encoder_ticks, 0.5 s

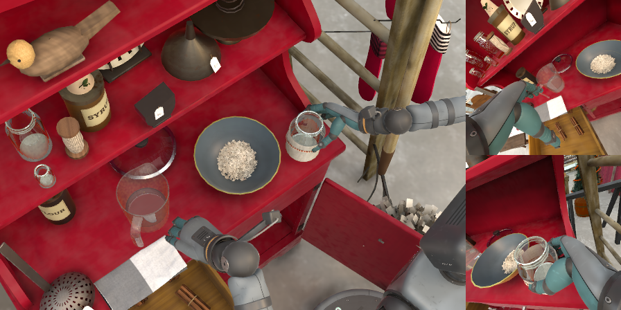R joints 85 68 -93 123 -137 37 -62, 494 -114 98, 25 75 -61, 93 -35 -5, 72, tips 18 5 125, 20 93 125, 3 92 125, -13 90 122, -27 84 109. L joints -11 117 36 103 105 -72 29, 433 304 253, 0 0 -100, -100 0 0, 96, tips 15 12 123, 21 -106 124, 4 -106 125, -13 -107 122, -28 -104 102. Torso joints 646. Camera 156 559 1446, 29 -33 -90, -71 -70 3
3016,2825,995,3447,488,2468,1348,72,18,5,125,20,93,125,3,92,125,-13,90,122,-27,84,109,1923,3381,2459,3217,3240,1231,2378,96,15,12,123,21,-106,124,4,-106,125,-13,-107,122,-28,-104,102,646

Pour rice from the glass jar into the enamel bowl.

2965,2820,994,3436,417,2447,1383,58,20,46,118,20,66,123,4,75,123,-13,84,122,-27,84,109,1923,3381,2458,3218,3240,1231,2378,96,15,12,123,21,-106,124,4,-106,125,-13,-107,122,-28,-104,102,646
